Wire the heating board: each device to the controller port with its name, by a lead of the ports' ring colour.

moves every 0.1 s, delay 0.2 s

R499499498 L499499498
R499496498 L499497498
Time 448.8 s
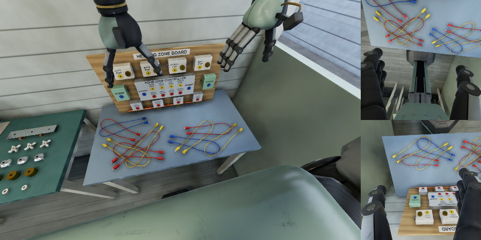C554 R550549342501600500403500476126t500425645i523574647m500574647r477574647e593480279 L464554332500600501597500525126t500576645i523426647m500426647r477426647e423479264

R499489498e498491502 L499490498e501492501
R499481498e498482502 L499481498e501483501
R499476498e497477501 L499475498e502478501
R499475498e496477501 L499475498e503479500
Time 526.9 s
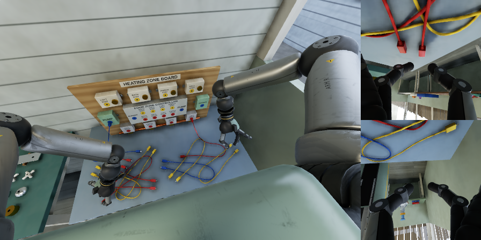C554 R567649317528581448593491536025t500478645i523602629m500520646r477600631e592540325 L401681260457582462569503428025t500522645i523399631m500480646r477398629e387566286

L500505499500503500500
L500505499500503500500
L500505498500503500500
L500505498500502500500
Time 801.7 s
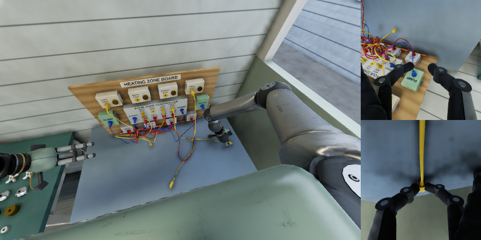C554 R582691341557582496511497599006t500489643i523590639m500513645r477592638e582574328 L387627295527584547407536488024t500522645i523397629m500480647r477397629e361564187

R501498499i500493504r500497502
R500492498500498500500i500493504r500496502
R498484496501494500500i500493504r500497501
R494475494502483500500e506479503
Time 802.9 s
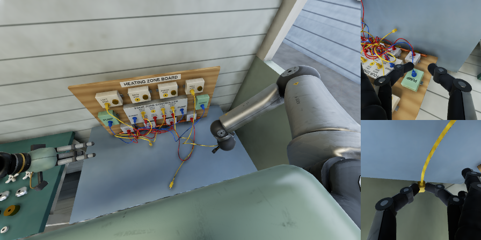C554 R570669334531581550426488566006t500489643i523578645m500513645r477578645e592558327 L387627295527584547407536488024t500522645i523397629m500480647r477397629e361564187

R496497498500492501500e513494493
R496496497501492501500e513494493
R496496496501492501500e517495491
R496498495500491501500e525495485
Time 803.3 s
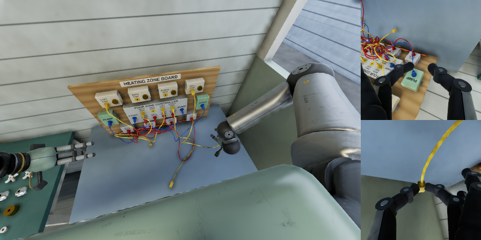C554 R568668333524581553419487557006t500489643i523578645m500513645r477577645e595556325 L387626295527584547407536488024t500522645i523397629m500480647r477397629e361564187

R496497497500491501500e534496477
R495497496500491501500e542502468
R495496496500491502500e547504458
R494496497500491502500e545507455
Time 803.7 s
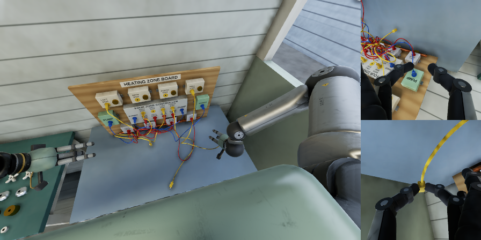C554 R566667332517581556412486546006t500489643i523578645m500513645r477577645e606555319 L387627295527584547407536488024t500522645i523397629m500480647r477397629e361564187

R493493499501490501500e540510454
R494493499501490501500e528507463
R494494499501489502500e519504471
R493494499501489502500e513503478
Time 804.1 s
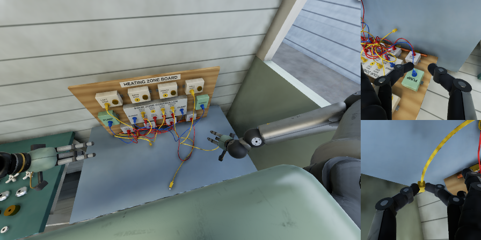C554 R563666331509581558407485535006t500489643i523578645m500513645r477577645e624559301 L387627295527584547407536488024t500522645i523397629m500480647r477397629e361564187

R494494499501489501500e511501481
R494495498500489501500e509501483
R494496497500489501500
R492494496500487502500
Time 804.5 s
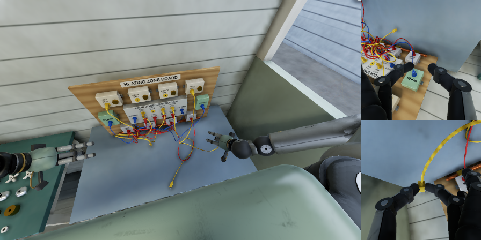C554 R560664330497581558403483518006t500489643i523578645m500513645r477577645e632560289 L387627295527584547407536488024t500522645i523397629m500480647r477397629e361564188

R483489493499475503500
R472482491497466504500
R461476488494469504500e504497489
R452473487492478502500e491501520
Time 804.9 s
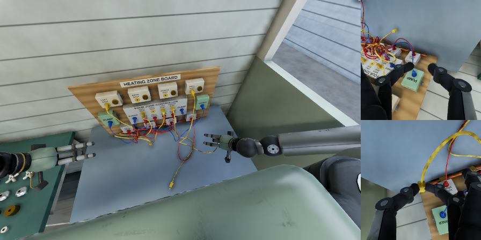C554 R554660328479582553402480491006t500489643i523578645m500513645r477577645e635559281 L387627295527584547407536488024t500522645i523397629m500480647r477397629e361564187

R443471489492488500500
R435469491492496499500
R435470496e437498586
R436472500e426500578
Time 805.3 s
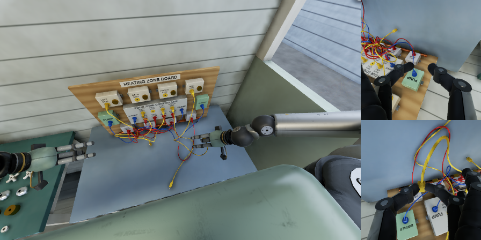C554 R531649324463585536409475467006t500489643i523578645m500513645r477577645e632558288 L387626295526584547407536488024t500522645i523397629m500480647r477397629e360564188

R434475503502500500500e416497569
R434479507504500501500
R435483514506501502500
R436488520507501502500
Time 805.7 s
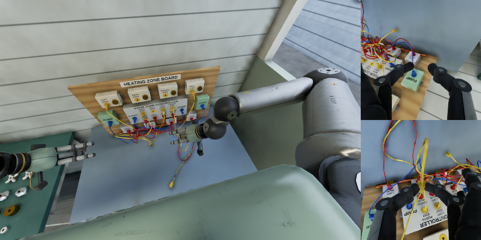C554 R503637325463586537409475467006t500489643i523578645m500513645r477577645e603558321 L387627295527584547407536488024t500522645i523397629m500480647r477397629e361564187

R438494528507500502500
R443501534507500502500e452504509
R457511539505500502500e472509503
R470517539
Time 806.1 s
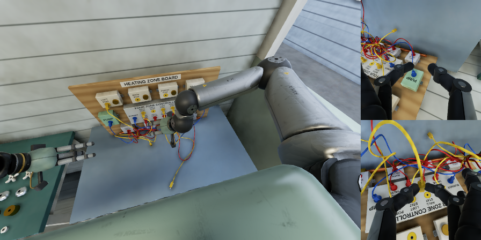C554 R473634338462580546409476465006t500489643i523578645m500513645r477577645e566556335 L388627295527584547407536488024t500522645i523397629m500480647r477397629e362564187

R484517531
R494513520501499501500
R500506509
hold
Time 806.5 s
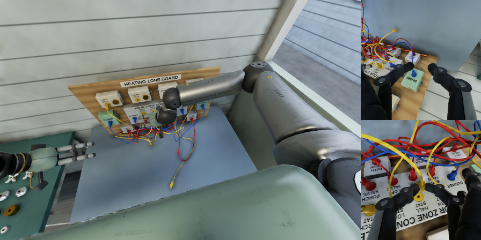C554 R463641351461579548410477464006t500489643i523578645m500513645r477577645e562561334 L388627295527584547407536488024t500522645i523397629m500480647r477397629e361564187

hold
hold
hold
Rt500533478m500450457
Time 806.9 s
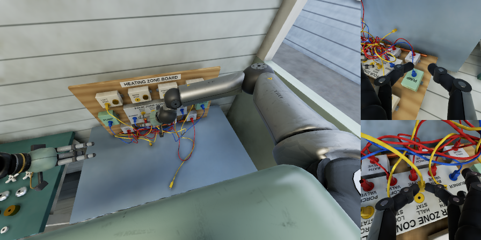C554 R463641352460578548410476464006t500489643i523578645m500513645r477577645e563561334 L387627295527584547407536488024t500522645i523397629m500480647r477397629e361564187

hold
hold
hold
hold
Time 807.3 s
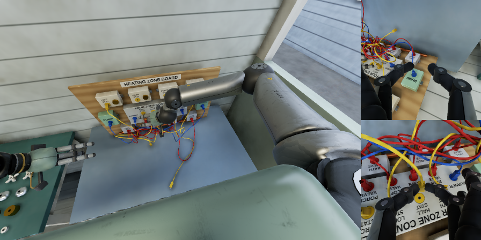C554 R463641352460578548410476464006t500489643i523578645m500513645r477577645e563561334 L388627295527584547407536488024t500522645i523397629m500480647r477397629e361564187

hold
hold
hold
hold
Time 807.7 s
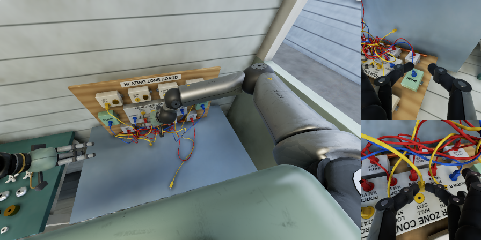C554 R463641352460578548410476464006t500489643i523578645m500513645r477577645e563561334 L388627295527584547407536488024t500522645i523397629m500480647r477397629e361564187

hold
R501497503500501500500
R501496508
R500495511501501500500
R500495511501501500500
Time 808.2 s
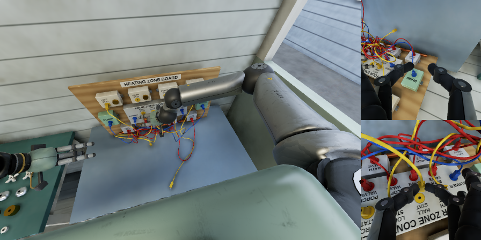C554 R463641353461578548410476464006t500489643i523578645m500513645r477577645e563561334 L388627295527584547407536488024t500522645i523397629m500480647r477397629e361564187

R499496509
R500498508500501500500
R500498506
R500499504
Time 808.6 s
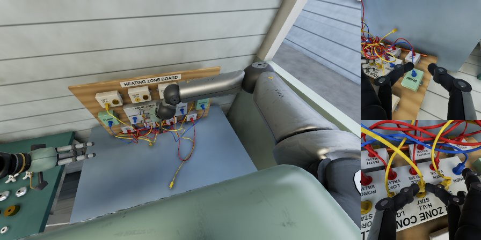C554 R463640357461578549409477465006t500489643i523578645m500513645r477577645e562560334 L388627295527584547407536488024t500522645i523397629m500480647r477397629e361564187

R500499505
R500499506
R499499507
R499500508
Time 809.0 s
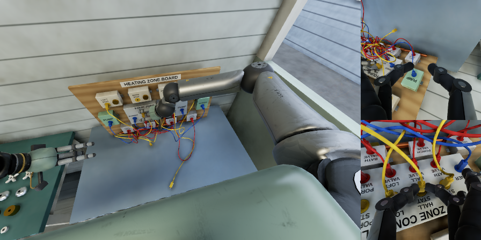C554 R462639360462578549409477466006t500489643i523578645m500513645r477577645e562560335 L388627295527584547407536488024t500522645i523397629m500480647r477397629e361564187

R499500510
R498500511e497497501
hold
R500500507t500533477m500450459
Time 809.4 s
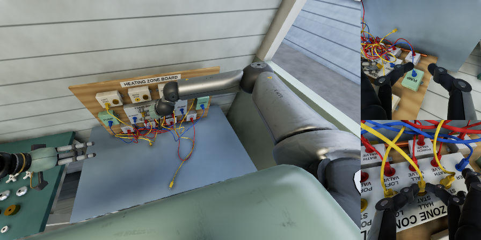C554 R461640363462578549409477465006t500489643i523578645m500513645r477577645e561560336 L387627295527584547407536488024t500522645i523397629m500480647r477397629e361564188

hold
hold
R501499504
R501499501
R502499499
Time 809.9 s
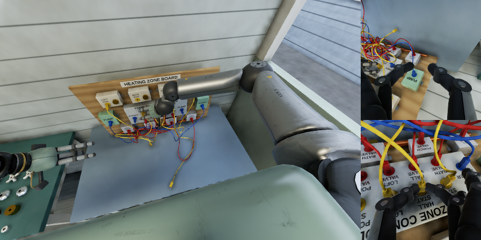C554 R461640363462578549409477465006t500489643i523578645m500513645r477577645e561560336 L387627295527584547407536488024t500522645i523397629m500480647r477397629e361564188

R502499497
hold
hold
hold
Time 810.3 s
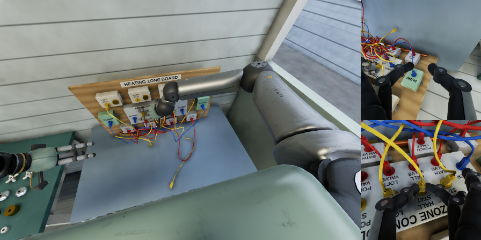C554 R462640362462578549409477466006t500489643i523578645m500513645r477577645e561560334 L387627295527584547407536488024t500522645i523397629m500480647r477397629e361564187

R502499498
Rt500518491m500469484
R502499499t500499500m500499500
R502499500m500499500
Rm500500499
Rt500500499m500499499
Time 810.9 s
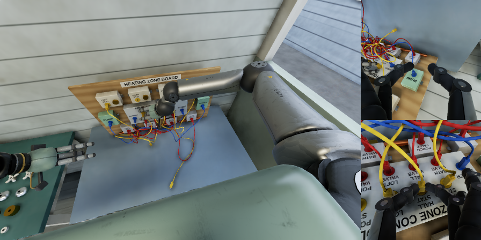C554 R462639362462578549409477466010t500488643i523578645m500515646r477577645e562560335 L388627295527584547407536488024t500522645i523397629m500480647r477397629e361564187

Rm500500499
Rt500495500i500502499m500503500r500502499
Rt500492501i500512494m500504500r500512494
Rt500492502i500514492m500504501r500517491
R502496495i500514492m500502501r500516490
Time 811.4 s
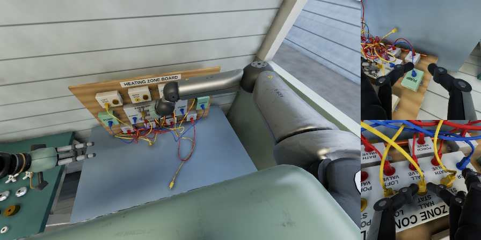C554 R462640362462578549409477466015t500485643i523579644m500518646r477578645e562560335 L388627295527584547407536488024t500522645i523397629m500480647r477397629e361564187

R504492488i500513491r500513491
R507488476500496500500i500510492r500509493
R512485462501490499500i500507494r500506495
R516487454501481498500r500503497e526490498
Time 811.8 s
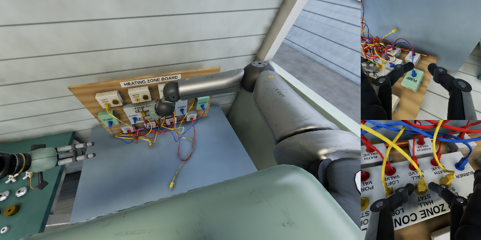C554 R462638360462578549409477466024t500479644i523595636m500521647r477596635e562559334 L388627295527584547407536488024t500522645i523397629m500480647r477397629e361564187

R518494452501472498500i500503498e538494494
R518501454502466498500r500504497e543501490
R517507457502463498500r500503497e540505488
R515512460502462498500
